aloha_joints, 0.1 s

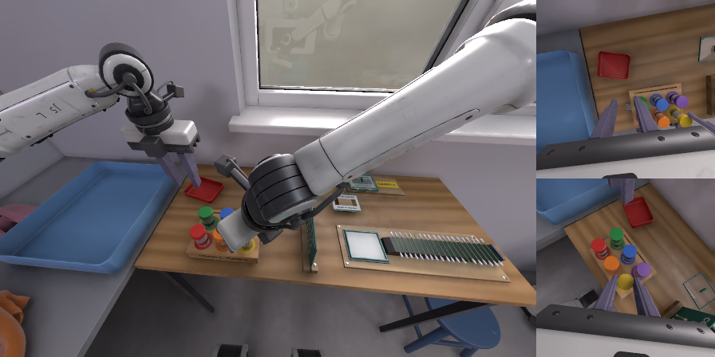R joints 124 6 -117 121 -98 45 75, 364 71 109, 30 29 -91, 70 -71 0, 36. L joints 88 48 -73 104 -92 102 52, 470 229 160, 8 -1 -100, -5 -100 0, 38. Torso joints 276. Base. Camera 152 4 489, 72 3 -70, 5 -100 0
[1.528, 0.842, -1.269, 1.821, -1.598, 1.785, 0.910, 0.29, 2.166, 0.106, -2.041, 2.119, -1.706, 0.785, 1.310, 0.28, 0.276, 0.000, 0.000, 0.000]

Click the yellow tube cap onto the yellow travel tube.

[1.528, 0.842, -1.269, 1.821, -1.598, 1.785, 0.910, 0.29, 2.146, 0.095, -2.057, 2.119, -1.747, 0.780, 1.340, 0.20, 0.276, 0.000, 0.000, 0.000]
